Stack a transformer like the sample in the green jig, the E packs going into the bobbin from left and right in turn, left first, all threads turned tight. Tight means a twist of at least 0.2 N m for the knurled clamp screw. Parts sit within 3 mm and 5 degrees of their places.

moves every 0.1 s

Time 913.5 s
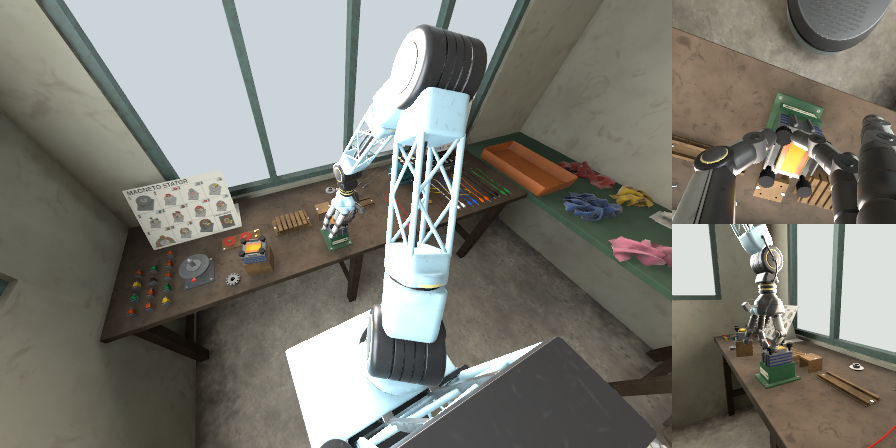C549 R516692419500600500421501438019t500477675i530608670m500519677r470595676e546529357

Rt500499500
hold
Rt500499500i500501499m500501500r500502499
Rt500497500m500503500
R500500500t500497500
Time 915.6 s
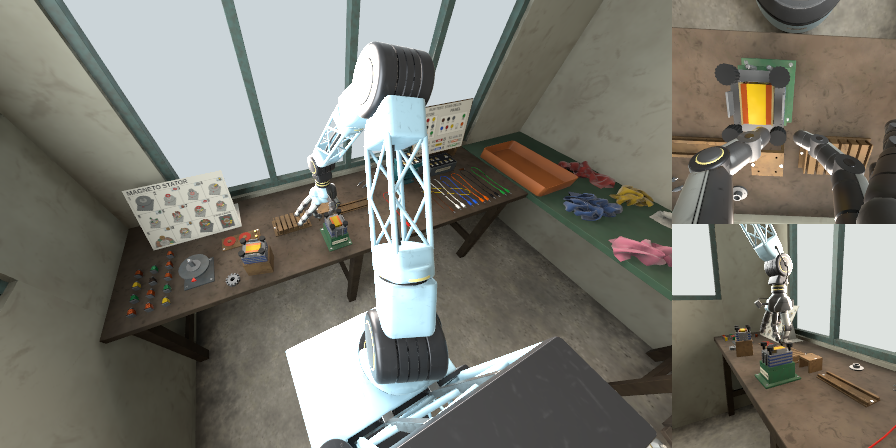C549 R492690429500600500407501464031t500469677i530625656m500523678r470624657e530534362

R510500489t500507498
R523500506t500507498
R518500521t500503499
R501500528t500501500
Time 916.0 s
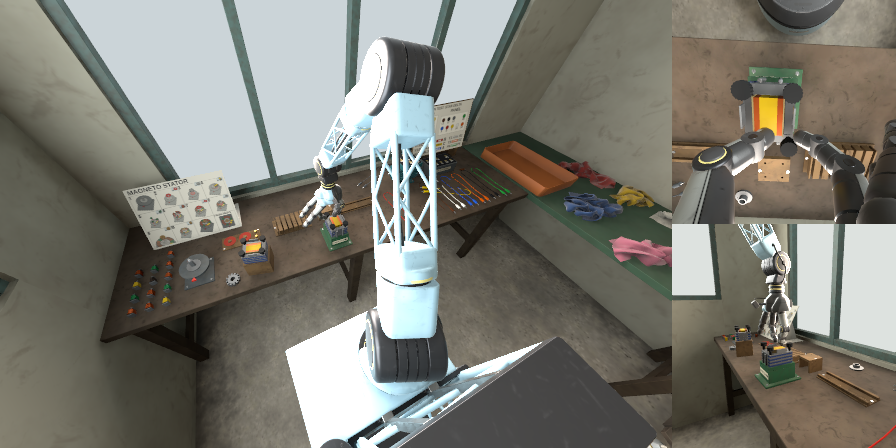C549 R497691429500600500407500464025t500475675i530625656m500524678r470625657e533534362

R495500529t500499501
R499500527m500493498
R491500511m500492497
R477500493m500492498
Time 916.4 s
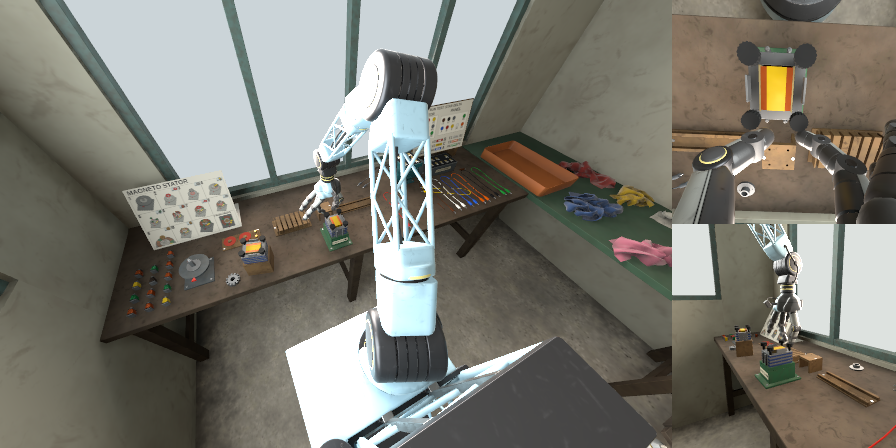C549 R495691438500600499407500464027t500474676i530625657m500524678r470625657e532539366

R481500478m500498500
R498499471m500500501
R506499470t500501499m500501500
R501500472t500506498m500501500
